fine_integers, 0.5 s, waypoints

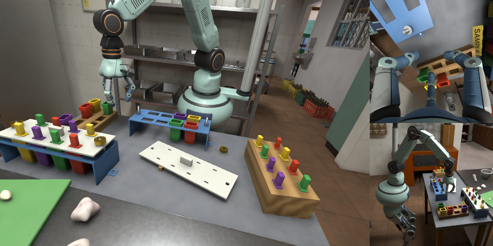R 411 -249 136, -3 -1 -100, 69 -72 -1, 58, tips 0 -37 147, 32 18 147, -32 18 147. Base. Camera 947 177 383, -86 -24 -45, -31 95 8
41125,-24883,13631,-29129,-11652,398,5754,0,-3723,14679,3178,1822,14655,-3163,1810,14671,0,0,0

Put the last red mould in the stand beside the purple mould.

41866,-39994,12397,-31378,-2756,17,5817,0,-3733,14677,3259,1832,14664,-3217,1834,14669,-7,-15,1
